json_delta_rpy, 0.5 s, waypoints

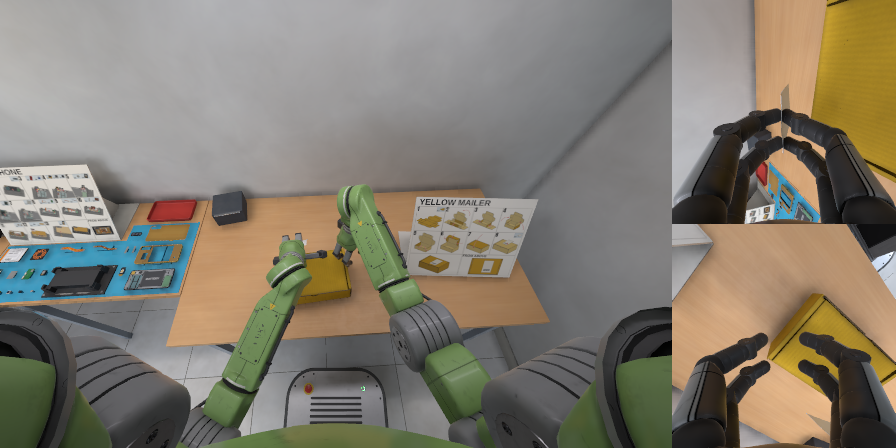R 486 -48 157, 0 0 -100, -75 67 0, 34, tips 19 -25 146, 18 25 147, -18 25 146, -18 -25 147. L 490 127 192, 71 12 -70, -69 -11 -71, 0, tips 18 3 146, 18 -9 145, -18 -7 146, -18 5 145. Base. Head 0 55. Camera 104 0 866, 57 0 -82, 0 -100 0

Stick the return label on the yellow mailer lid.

{"right": {"position": {"x": 0.0, "y": 0.0, "z": 0.1}, "thumb": {"thumb_x": 0.0, "thumb_y": 0.3, "thumb_z": 0.2}, "index": {"index_x": 0.0, "index_y": -0.1, "index_z": 0.1}, "middle": {"middle_x": 0.0, "middle_y": -0.1, "middle_z": 0.1}, "ring": {"ring_x": 0.0, "ring_y": 0.1, "ring_z": 0.1}}, "left": {"position": {"x": -40.1, "y": -48.8, "z": -7.5}, "rotation": {"roll": -0.2, "pitch": 0.6, "yaw": -0.9}, "thumb": {"thumb_x": 0.0, "thumb_y": -6.1, "thumb_z": -2.2}, "index": {"index_x": 0.0, "index_y": 10.5, "index_z": -4.9}, "middle": {"middle_x": 0.0, "middle_y": 12.0, "middle_z": -5.9}, "ring": {"ring_x": 0.0, "ring_y": -8.2, "ring_z": -2.2}}, "base": {"forward": -0.1, "left": -0.1, "turn_left": 0.0}}
